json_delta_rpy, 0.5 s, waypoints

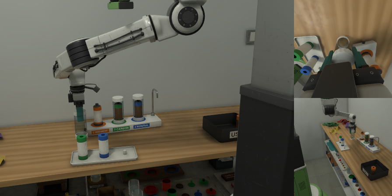R 818 253 130, 0 0 -100, 98 -21 0, 58. Base. Camera -515 594 613, 85 -45 -28, -47 -88 -2

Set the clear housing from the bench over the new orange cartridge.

{"arm": {"position": {"x": 19.4, "y": -27.0, "z": 132.2}, "rotation": {"roll": -0.3, "pitch": 0.0, "yaw": 32.8}, "grip": 0.51}, "base": {"forward": 0.0, "left": -0.1, "turn_left": 0.0}}
